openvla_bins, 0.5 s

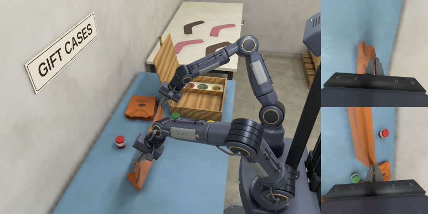R 8 -16 1446, -46 62 64, -85 -51 -12, 4. L -91 214 1154, -46 62 64, -85 -51 -12, 4. Base. Camera 1113, -5 -79 -61

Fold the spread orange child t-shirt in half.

157 155 139 128 127 129 2 158 156 140 130 127 129 2 128 128 128
